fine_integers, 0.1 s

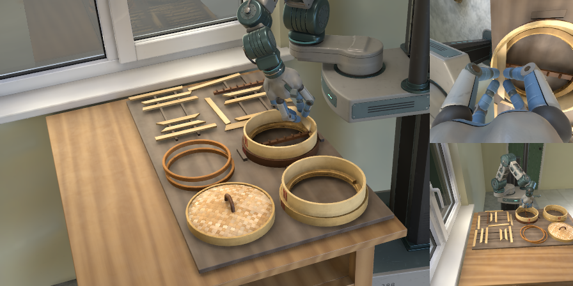R 296 201 112, -40 -9 -91, 79 -54 -29, 17, tips 0 -18 156, 19 0 156, 0 18 156, -19 0 155. Base. Camera 621 1754 1045, -4 -84 -54, -99 11 -8
29627,20057,11164,-25923,-14337,6045,1724,0,-1816,15579,1857,0,15566,0,1808,15560,-1875,0,15545,0,0,0

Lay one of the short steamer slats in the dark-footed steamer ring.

29626,20063,10956,-25920,-14340,6042,273,0,-1622,15490,1475,0,15396,0,1481,15405,-1500,0,15321,4,0,0
